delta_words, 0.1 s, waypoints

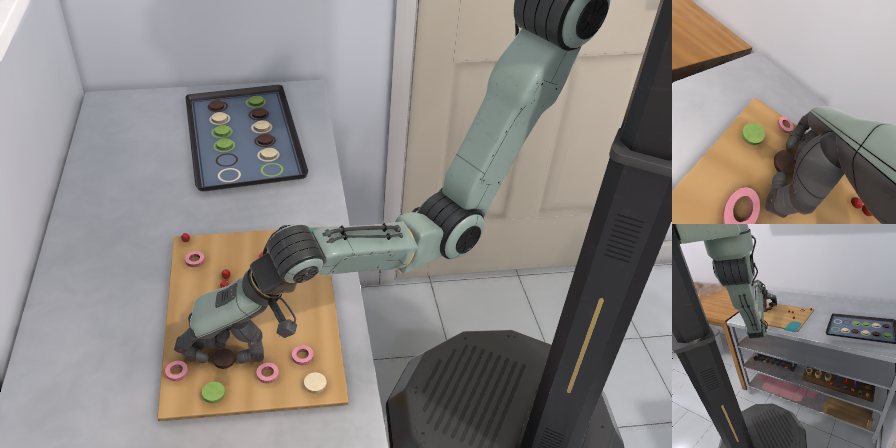R -186 988 765, -2 100 0, -100 -2 -2, 27, tips 22 24 129, 22 89 130, 8 52 89, -14 49 80. Base. Camera 1796, 0 67 75, 100 0 0

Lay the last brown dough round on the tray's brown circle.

R down 1 close 4t500504500i500496500m500500499r500500500 B500500499
